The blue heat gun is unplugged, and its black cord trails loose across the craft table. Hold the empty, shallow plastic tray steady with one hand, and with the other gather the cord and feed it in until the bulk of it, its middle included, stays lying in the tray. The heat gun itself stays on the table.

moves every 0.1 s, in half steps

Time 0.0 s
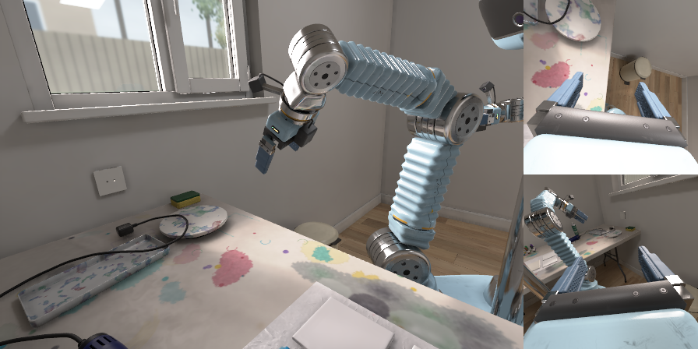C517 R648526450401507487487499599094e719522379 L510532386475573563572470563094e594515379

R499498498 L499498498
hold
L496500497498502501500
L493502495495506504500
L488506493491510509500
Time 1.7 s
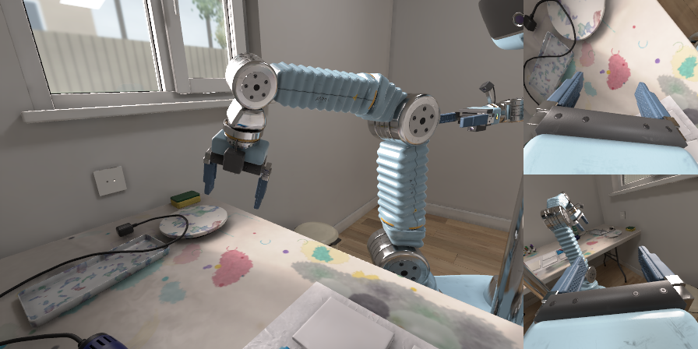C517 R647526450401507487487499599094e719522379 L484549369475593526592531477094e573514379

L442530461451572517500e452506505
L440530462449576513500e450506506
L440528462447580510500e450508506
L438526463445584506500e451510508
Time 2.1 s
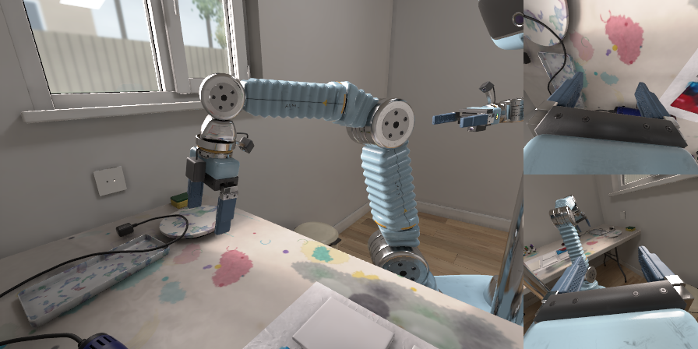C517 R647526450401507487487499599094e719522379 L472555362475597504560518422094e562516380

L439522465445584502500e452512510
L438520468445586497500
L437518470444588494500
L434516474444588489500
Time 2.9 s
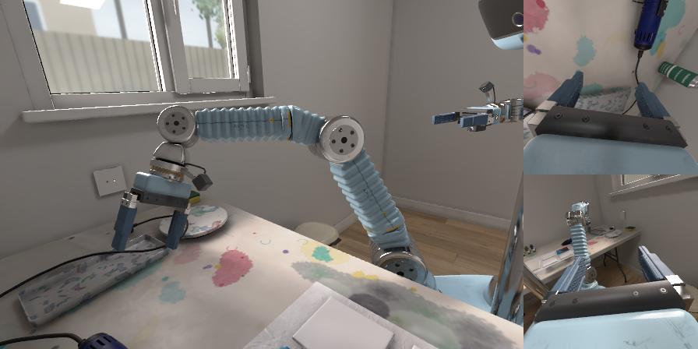C517 R647526450401507487487499599094e719522379 L444563352470587461441451436094e542523385

L441506493448576474500
L443502496449572473500
L447502501451566472500
L449502505453562472500
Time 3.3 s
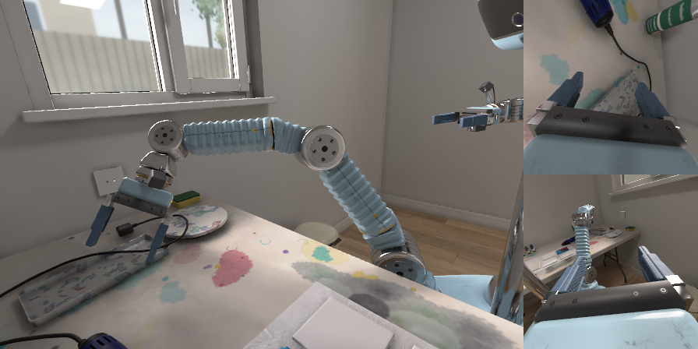C517 R647526450401507487487499599094e719522379 L432565352464578448412454492094e534528388

L454500506456556472500
L456500510457552474500
L462498509462546476500
L465498510465540479500
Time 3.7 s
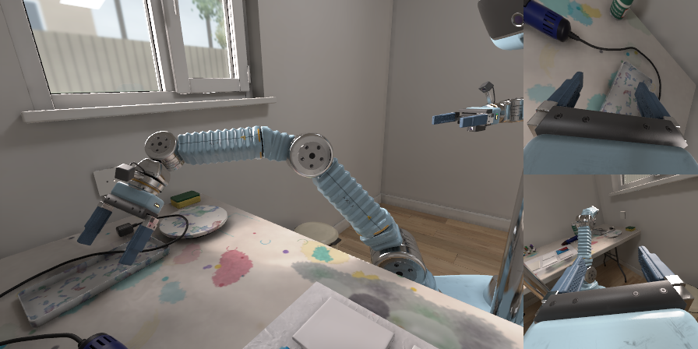C517 R647526450401507487487499599094e719522379 L423565354458568441410476537094e528532391

L469500510468534480500
L476498509474530483500
L481498507480524485500
L485496505484518490500
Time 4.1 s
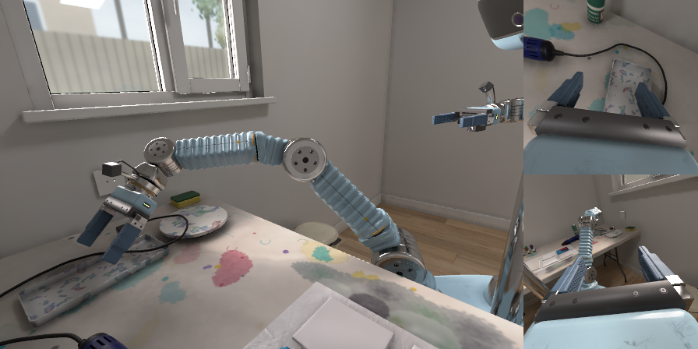C517 R647526450401507487487499599094e719522379 L418566356453563438418496557094e525534393

L489498505488512494500
L496498502494506496500
hold
hold
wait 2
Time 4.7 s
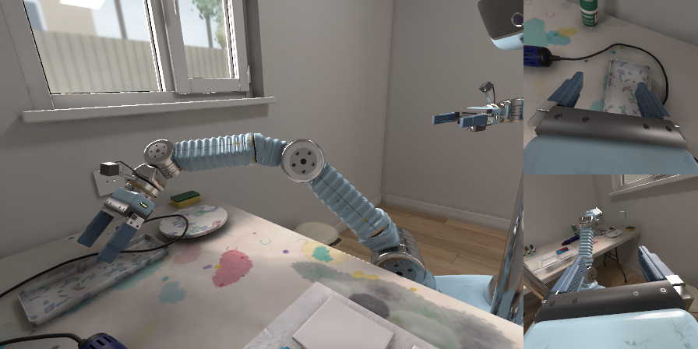C517 R647526450401507487487499599094e719522379 L417566356452562437420500561094e524535393

hold
L504494498
L503492496
hold
hold
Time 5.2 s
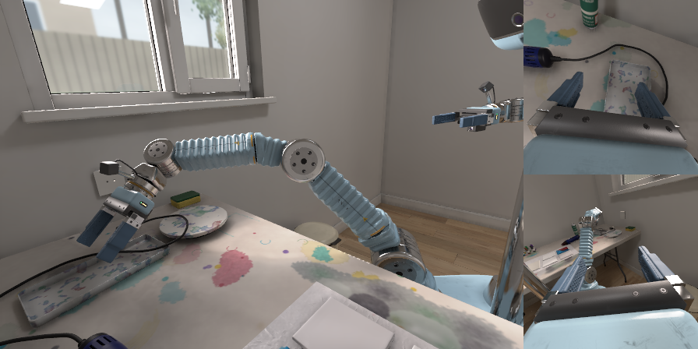C517 R647526450401507487487499599094e719522379 L417565356452562437420500560094e524535393

hold
hold
L496522491500500500497
L487550482
L480574476500500500497
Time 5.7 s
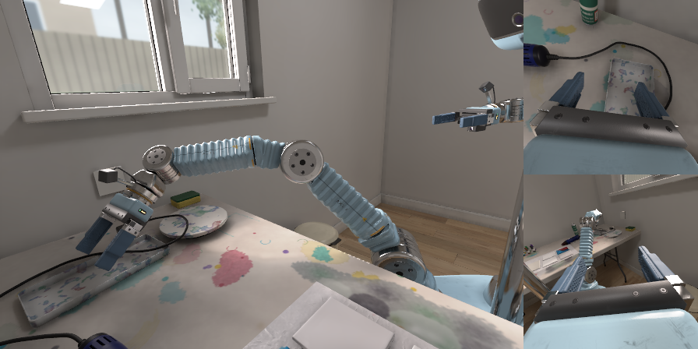C517 R647526450401507487487499599094e719522379 L415571354453562437420500560091e523536393

L480578476
L489568486501500502497
L499548494
L502522499501500502497
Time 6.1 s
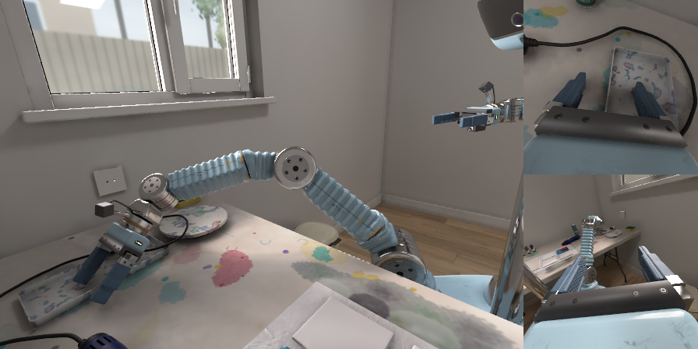C517 R647526450401507487487499599094e719522379 L412585351452561437420500560085e520539394

hold
L502508499501502497497
hold
L502508499498500496497
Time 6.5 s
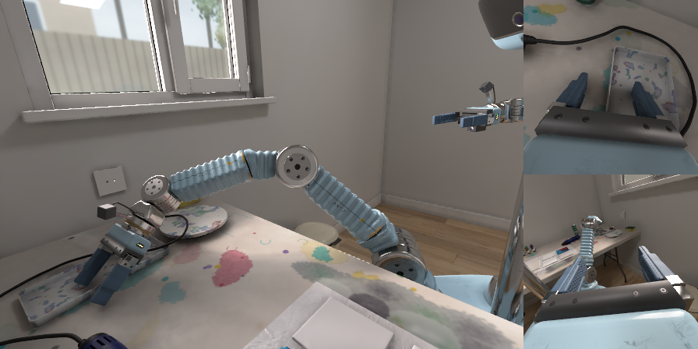C517 R647526450401507487487499599094e719522379 L413585351451561438421498561079e520539394

hold
L502508499499500494497
hold
L502508499500500496497
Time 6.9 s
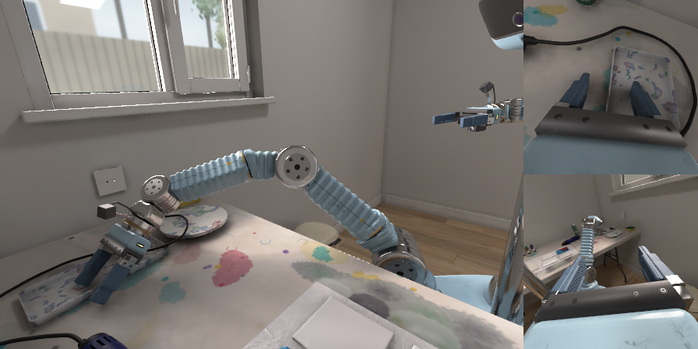C517 R647526450401507487487499599094e719522379 L413585351451561437421498561073e520539394

hold
L500508500500500496497
hold
L502508499500500496497
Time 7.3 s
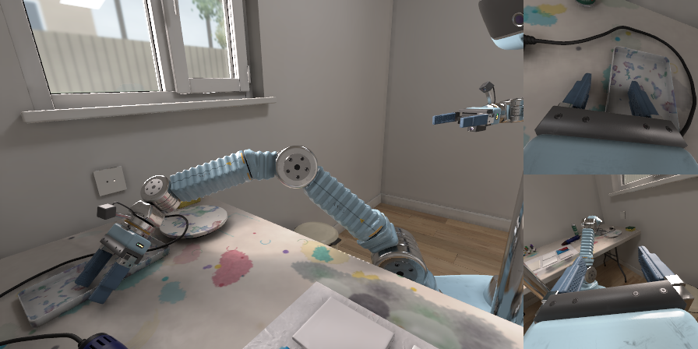C517 R647526450401507487487499599094e719522379 L412585351451561438421498561067e520539394

hold
L502508499498500496497
hold
L502508499500500496497
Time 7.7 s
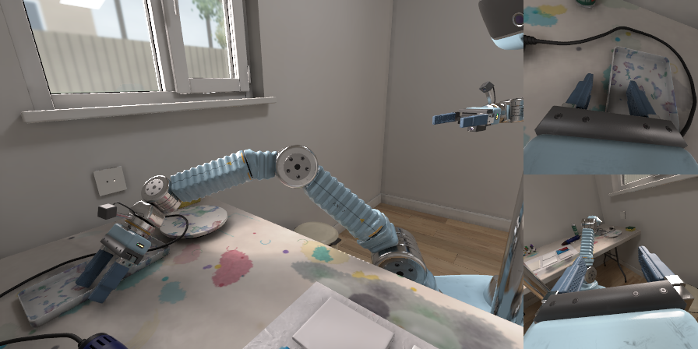C517 R647526450401507487487499599094e719522379 L413585351451560437421498561061e520539394

hold
L502508499500500496497
hold
L500508500500500496497
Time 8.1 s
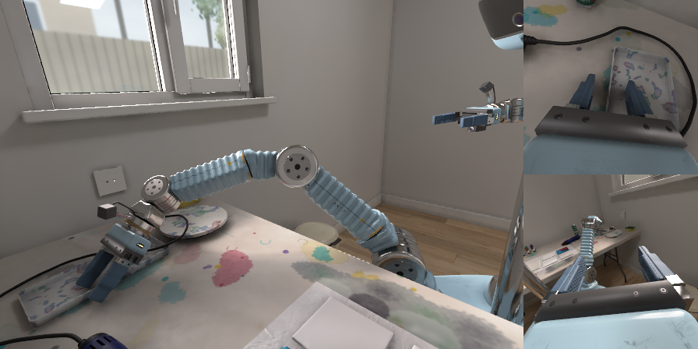C517 R647526450401507487487499599094e719522379 L413585351451560437421498561055e520539394

hold
L502508499500500496497
hold
L502508499500500496497
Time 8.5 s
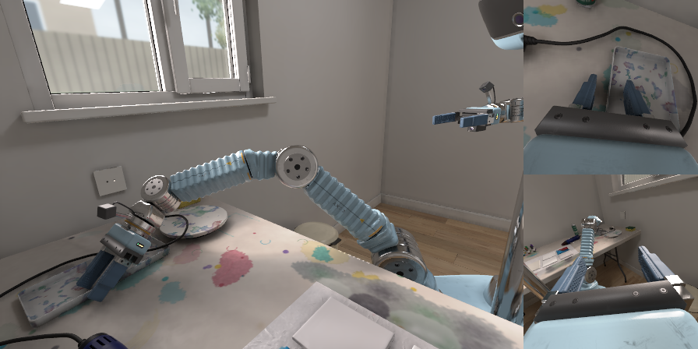C517 R647526450401507487487499599094e719522379 L413585351451561437421498561049e520539394

hold
L500508500500500496497
hold
L502508499500500496497
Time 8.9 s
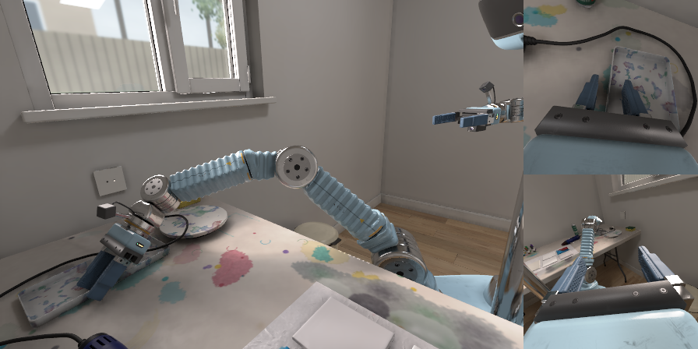C517 R647526450401507487487499599094e719522379 L412585351451561437421498561043e520539394

hold
L502508499501500497497
hold
L500508500500500496497
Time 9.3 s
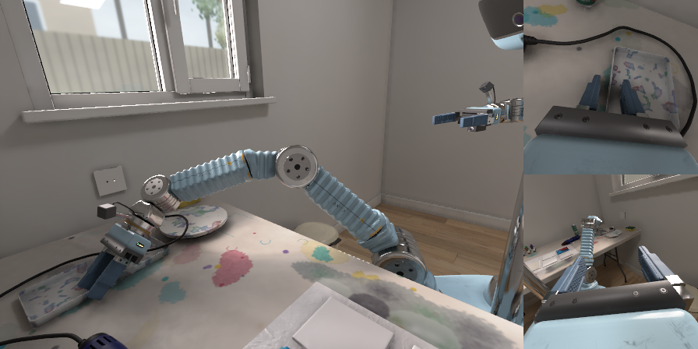C517 R647526450401507487487499599094e719522379 L413585351451561438421498561037e520539394

hold
L502508499500500496497
hold
L500508500501500497497
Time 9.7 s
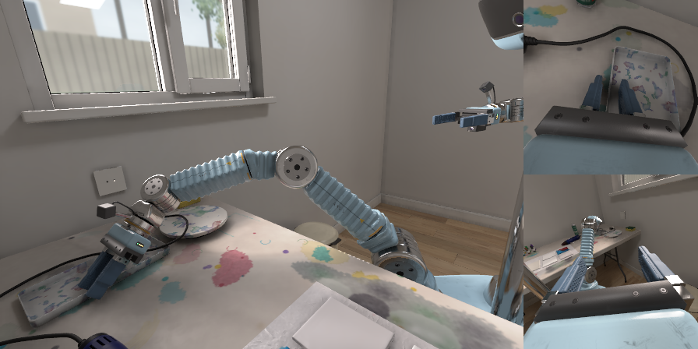C517 R647526450401507487487499599094e719522379 L413585351451561437421499561031e520539394

hold
L500508500501500497497
hold
L501508497501500497497
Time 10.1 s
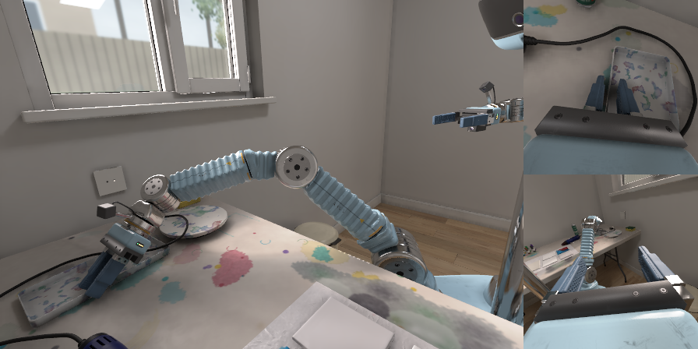C517 R647526450401507487487499599094e719522379 L413585351451561437421499561025e520539394

hold
L502508499501500497497
hold
L500508500500500496497
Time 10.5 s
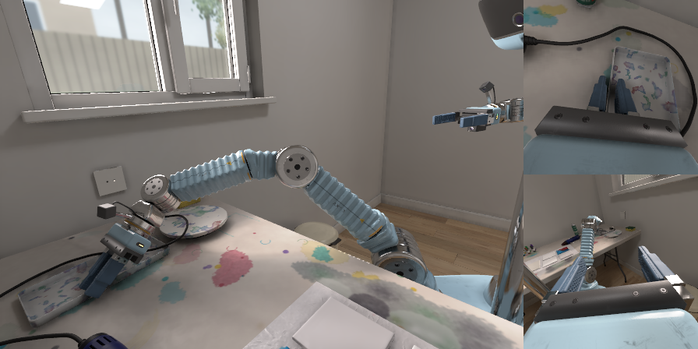C517 R647526450401507487487499599094e719522379 L413585351451561437421498561019e520539394

hold
L500508500501500497497
hold
L502508499501500497497
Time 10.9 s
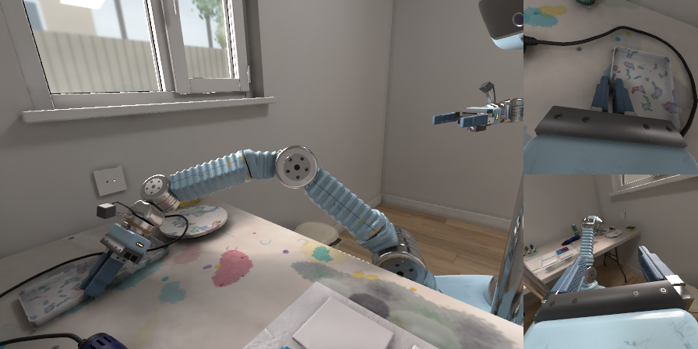C517 R647526450401507487487499599094e719522379 L413585351451561437421499561014e520539394

hold
L500508500501500497497
hold
L500508500501500497497
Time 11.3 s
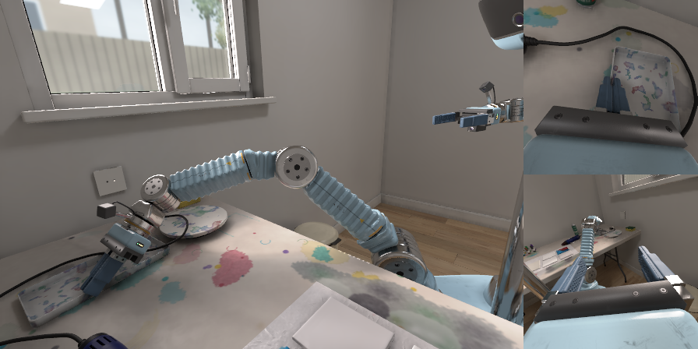C517 R647526450401507487487499599094e719522379 L413585351451561437421499561005e520539394

hold
L500510500
hold
L508510489502504499500
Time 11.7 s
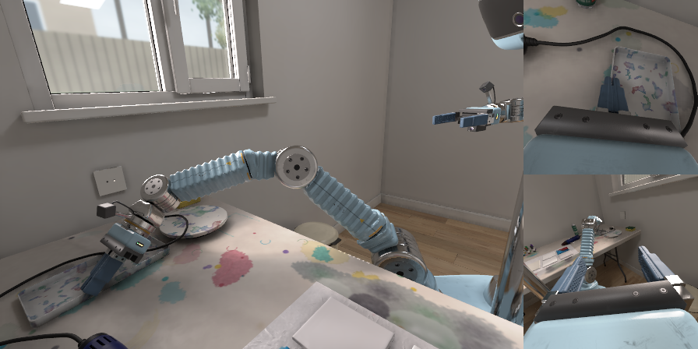C517 R647526450401507487487499599094e719522379 L413585351452561437421500561002e520539394

L523508474502510499508
L541508456501518497500
L553508448501524497500
R488500497501500497497 L561508451501528497500
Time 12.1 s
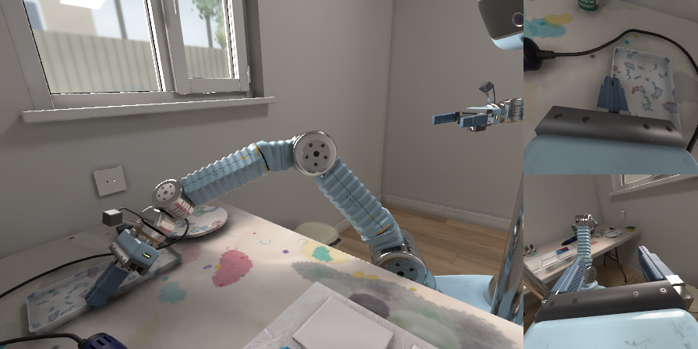C517 R647526450401507487487499599094e719522379 L421585343442560445430499572003e529531390

R464508495500502496500 L562508463503528496500
R436516491499502494497 L563508479502528495500
R416520487500504491500 L561508493500528496500
R405524486502504490497 L562508508501530497500
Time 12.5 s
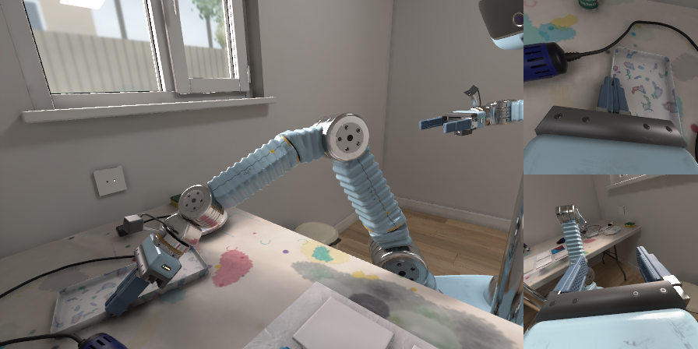C517 R635530449401512488488500599089e718522380 L431585339433560456445500583003e543522384

R400526486502504490500 L561508522501530497500
R401528488501504488497 L559508536500530496500
R401526488501504488500 L559508549502530495500
R401526488501504488497 L555508555502528495500
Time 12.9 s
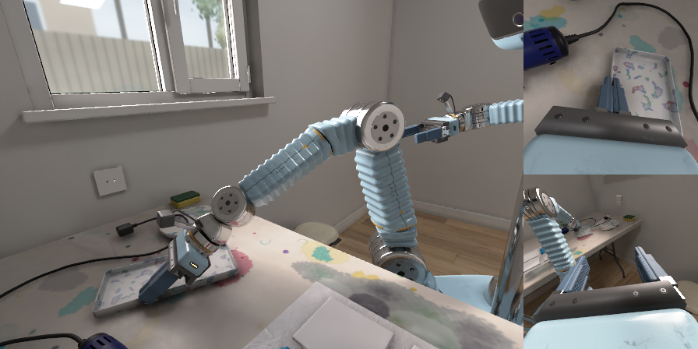C517 R612536446403521491491500600080e713520384 L445585347425560473466500594003e558517380

R400526486499504489500 L548508554501522497500
R400526486499506489497 L531508541501516497521
R398526487502506490500 L515508522
R398526487502504490497
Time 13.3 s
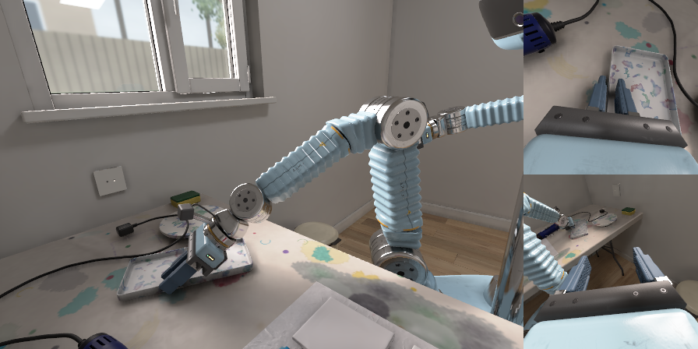C517 R593541444404527494494500600077e705517390 L450585354423560480475500597020e566515377

R399528489501504488500
R401526488501504488497 L500494500
R400524486502504490500 L500472500
R401524488502504490497 L500440500499500498510
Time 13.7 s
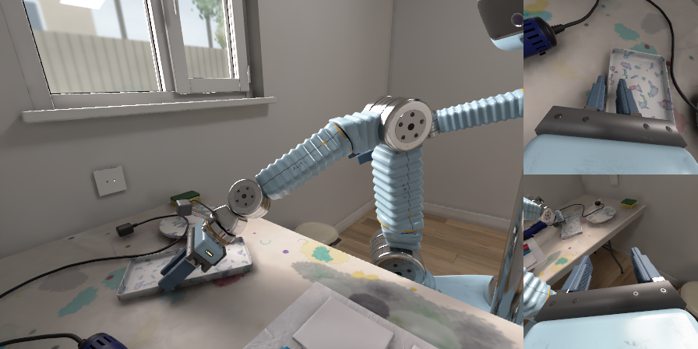C517 R569548441407536496496500600068e691515397 L450582354423561480475500597024e568515375

R405524488500504491500e417498517 L504418498
R417522489500504491497 L504416498500500500514
R432516488501504493500 L502430499
R457510494501504497497 L502454499
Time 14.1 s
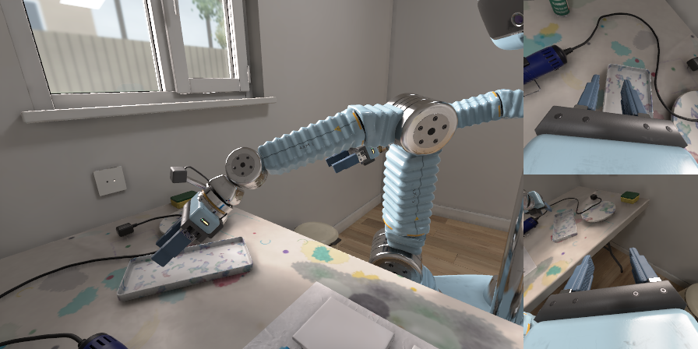C517 R552553438409542499499500600062e675515400 L450567354423561480475500597040e574516368

R481502498 L502476499
R497498499500500500497
hold
R502498499500500500497
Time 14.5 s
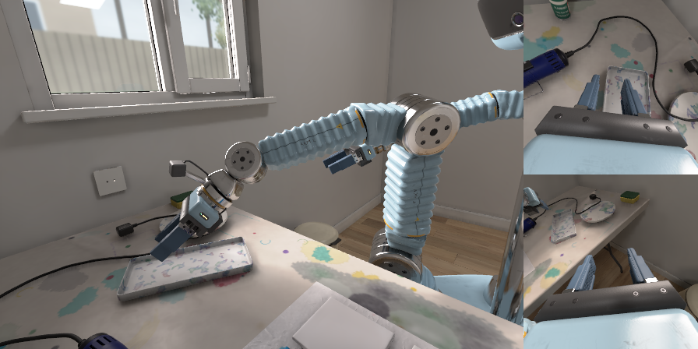C517 R551553438409542499499500600056e673516400 L450565354423561480475500597040e574516367

hold
R502498499500500500497
hold
R502498499500500500497
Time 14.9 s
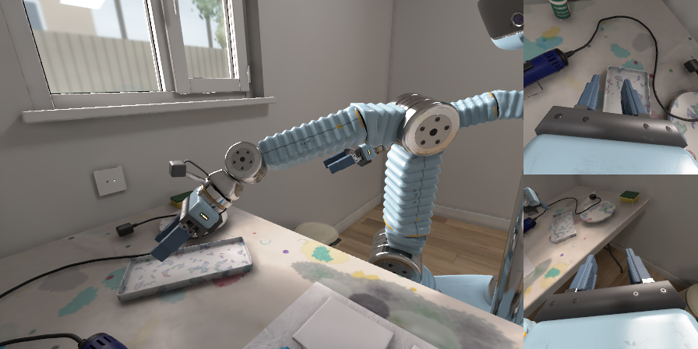C517 R551553438409542499499500600050e673516400 L450565354423561480475500597040e574516367

hold
R502496499500500500497
hold
R502498499501500502497
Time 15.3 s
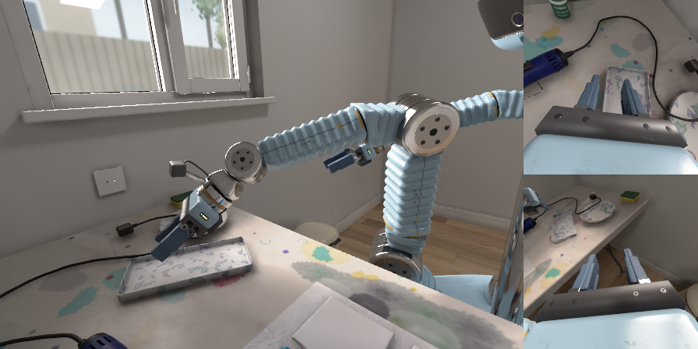C517 R551553438409542499499500600044e673516400 L450565354423561480475500597040e574516367

hold
R502498499500500500497
R502496499
R502496499500500500497
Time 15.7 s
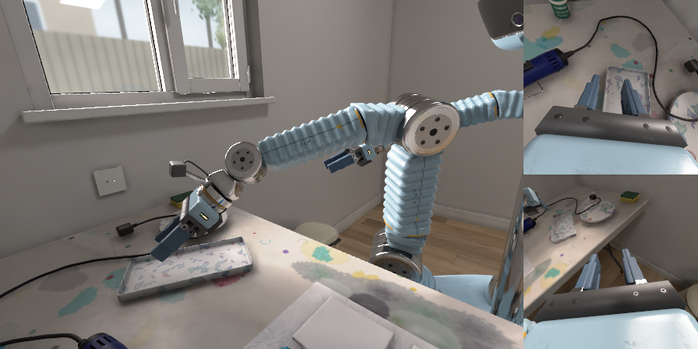C517 R551553438409542499499500600038e673516401 L450565354423561480475500597040e574516367

hold
R502498499500500500497
hold
R502498499500500500497
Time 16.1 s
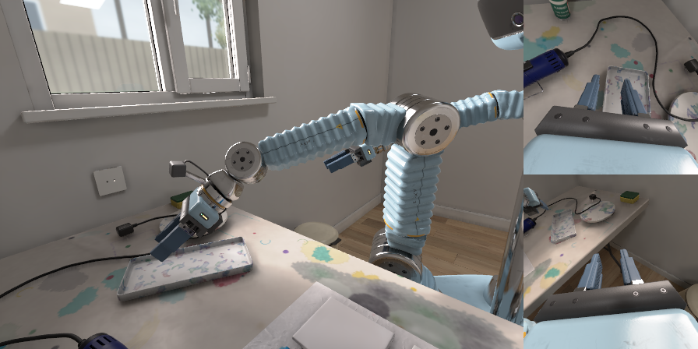C517 R551553439409542499499500600032e673516401 L450565354423561480475500597040e574516367

L494494516501502497500
L485488538500504496497
L474486566498506492500
L466484583497506490500
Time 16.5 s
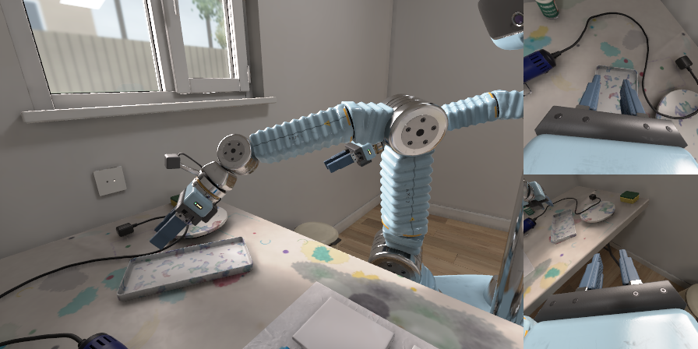C517 R551553438409542499499500600032e673516401 L446563364426565482478502598037e570516368

L461486594499506489500
R502496499500500500497 L462488596501504488500
L461492599501504488500
L462494596501504488500
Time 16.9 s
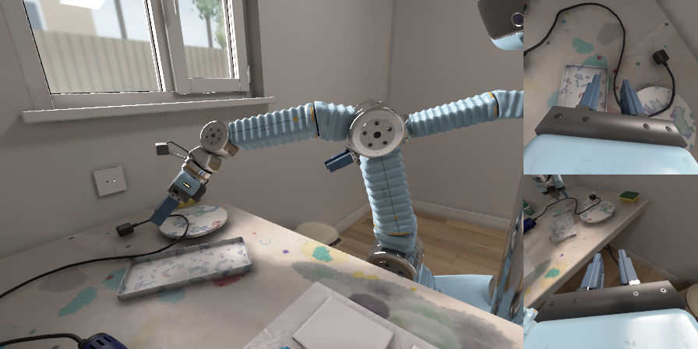C517 R551553439409542499499500600029e673516400 L437562385431571484481503598037e558517376

L462496596502504490500
L462498596502504490500
L460502597502504490500
L459506595504504489500
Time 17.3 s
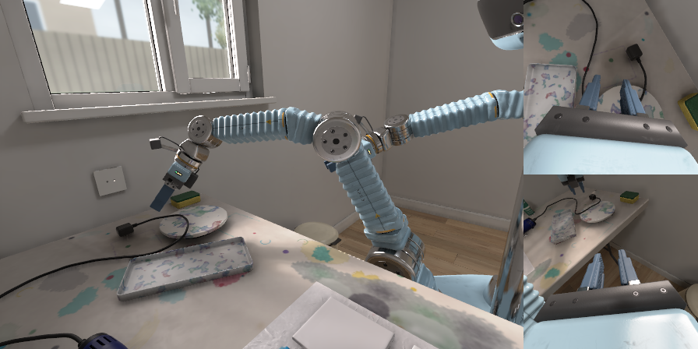C517 R551553439409542499499500600029e673516400 L430562403436576487484504599037e544522388

L461508594505502491500
R501498497 L463510593505502493500
L467510580506502495500
L475508559505502497500
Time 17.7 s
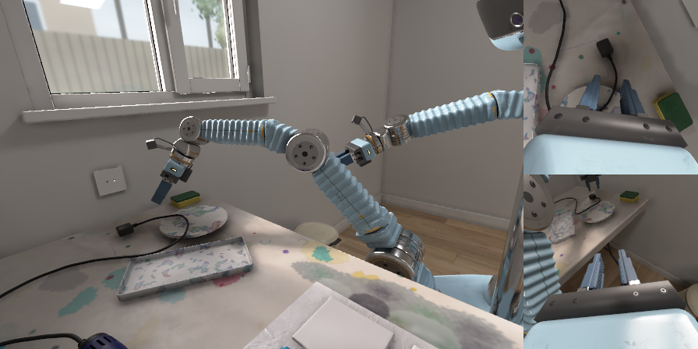C517 R551554439409542499499500600029e673516400 L421566424442581491486501599037e531531402

L485502534
L494498512
hold
hold
hold
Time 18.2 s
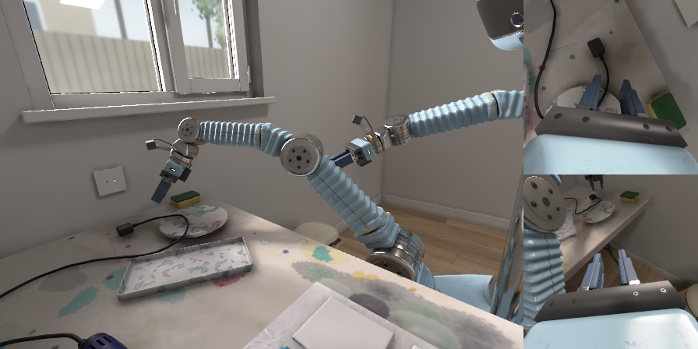C517 R551553439409542499499500600029e673516400 L419566427441581492486500599037e528534405

L504496498
L501502497
L496522497
L489546496500500500497
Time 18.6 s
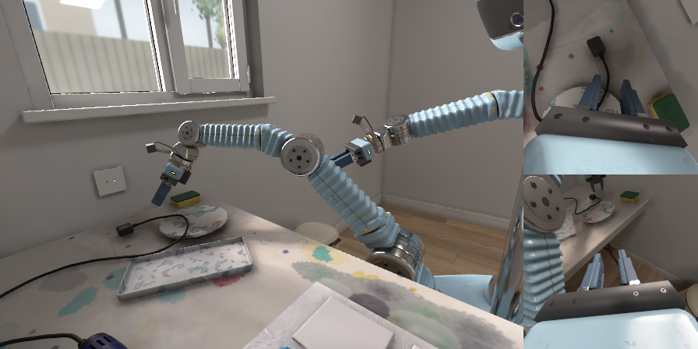C517 R551553439409542499499500600029e673516400 L419570427441580492486500599037e528534405

L485560496
L485562496502500499497
L489552496
L492534497500500500500
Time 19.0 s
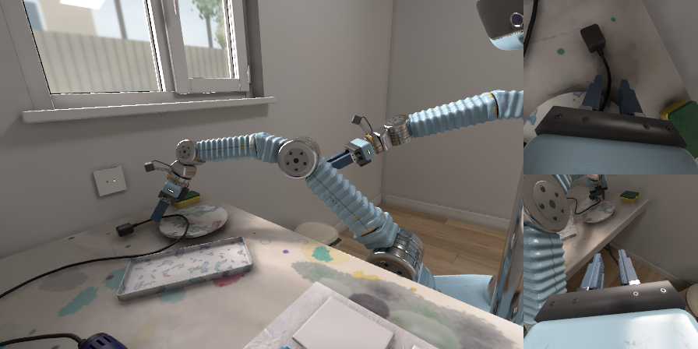C517 R551554439409542499499500600029e673516400 L415582426442581492486500599032e526536406

hold
L501500497
L503496496500500500494
L502496499
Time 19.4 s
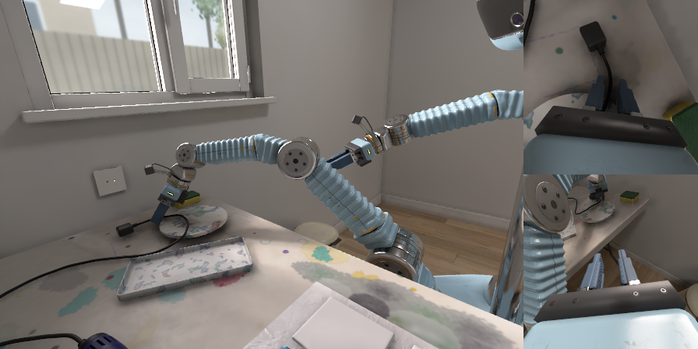C517 R551554439409542499499500600029e673516400 L415584426442581492486500599026e526536406

L502496499500500500494
hold
L502496499500500500494
hold
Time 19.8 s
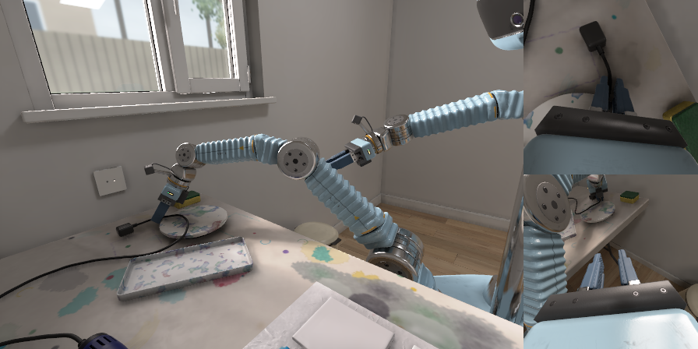C517 R551554439409542499499500600029e673516400 L415584426442581492486500599014e526536406

L501496497500500500495
hold
L502496499501500502497
hold
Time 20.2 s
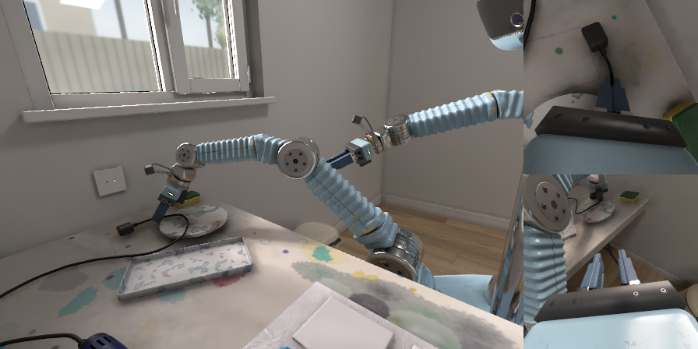C517 R551554439409542499499500600029e673516400 L415584426441581492486500599005e526536406

hold
hold
L501496497500500500497
L501496497500500500504
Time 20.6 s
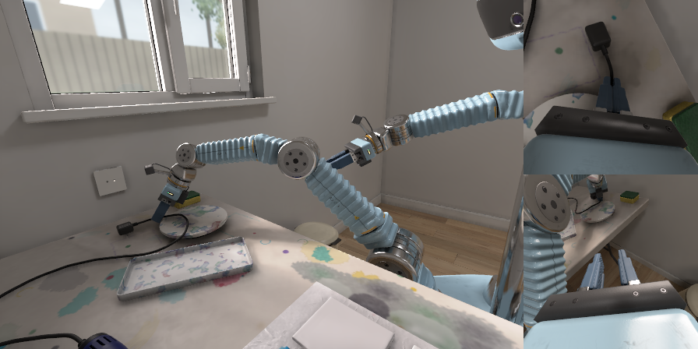C517 R551554439409542499499500600029e673516400 L415584426441581492486500599005e526536406

hold
L504478494497498499500
L507454488492494497500
L515428480489492496500
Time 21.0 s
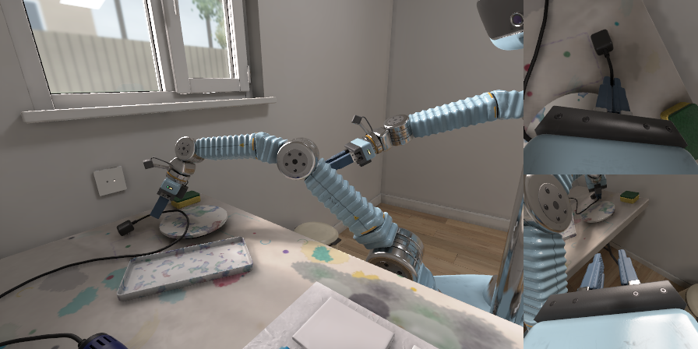C517 R551554439409542499499500600029e673516400 L416578425443581487483504599005e525537406

L520412473487490495500
R485502487502496499500 L526406461488488497500
R463508473504492494500 L532412451490486498500
R439516456505488491500 L545432441498486501500
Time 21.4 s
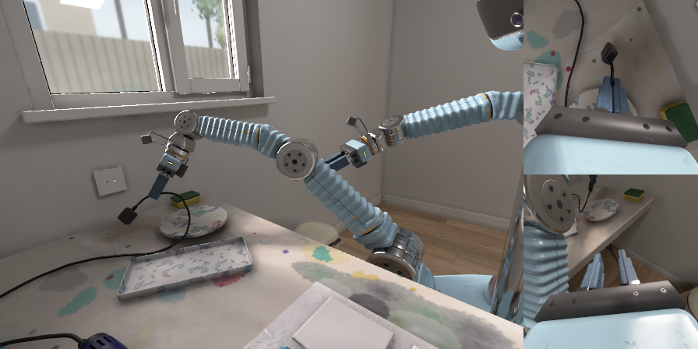C517 R545555435411545496495499600029e670516401 L421560416446581477475511596005e525537407

R422522444506484490500 L560456431509490505500
R413526440506484490500 L567476428520494510500
R412526440505484493500 L566488426526496512500
R410526441505486496500 L556496436526496512500
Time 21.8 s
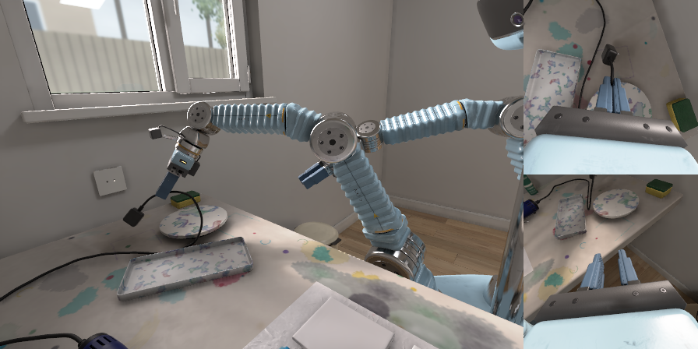C517 R527561423415551488483496598029e653520400 L435556401441579485471495595005e543522389

R410526441503486496500 L541502447522494509500
R410524441501488497500 L528506458517492507500
R410526441500490500500 L522506463514492506500
R410524441497492504500 L517506470512494506500
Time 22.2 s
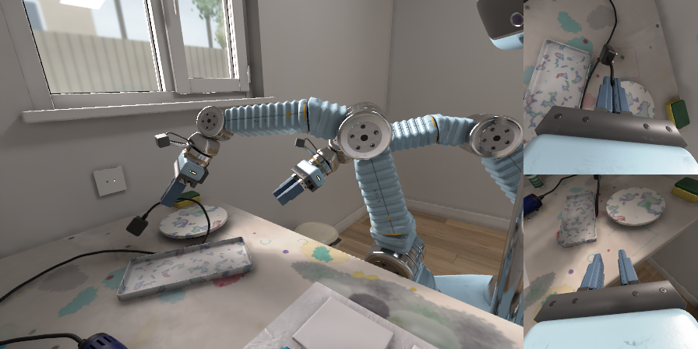C517 R507567410417553481475495597029e635529398 L440558393437577492466482592005e554518377

R410522441496494506500 L514506473509494505500
R409522444495496507500 L509504482506496504500e513496496
R410522441494496510500
R421518451494498510500
